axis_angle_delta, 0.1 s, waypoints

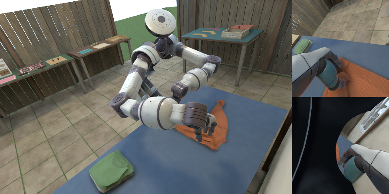R 668 -599 212, 0 1 -100, 25 97 1, 41, tips 22 27 153, 30 89 154, 6 89 154. L 397 -386 37, 24 11 -96, 74 62 25, 41, tips 21 -27 153, 30 -89 155, 6 -88 154. Base. Camera 787 -1140 828, -52 65 -56, 83 54 -15

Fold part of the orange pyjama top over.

right position: 0.0 0.1 -0.1; rotation: 0.99 -0.11 -0.03 0.9; gripper: 4.1; thumb: 0.0 0.0 0.0; index: 0.0 0.1 0.0; middle: 0.1 0.1 0.0
left position: -0.2 -0.1 0.1; gripper: 4.1; thumb: 0.0 0.0 0.0; index: 0.0 -0.1 0.0; middle: 0.0 0.0 0.0
base: 0.0 0.0 0.0
